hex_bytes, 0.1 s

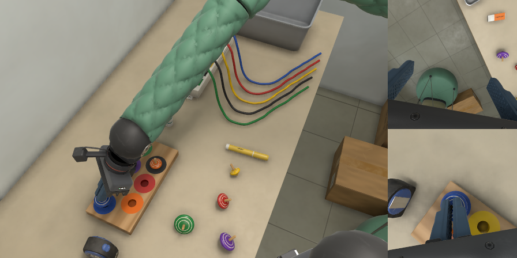R -230 773 375, -46 87 -19, -39 0 92, 5. L 144 545 77, 0 100 0, -39 0 92, 110. Camera 849, -1 81 59, 100 1 0

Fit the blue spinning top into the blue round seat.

7F8802814800800800FFF800801800800800800000
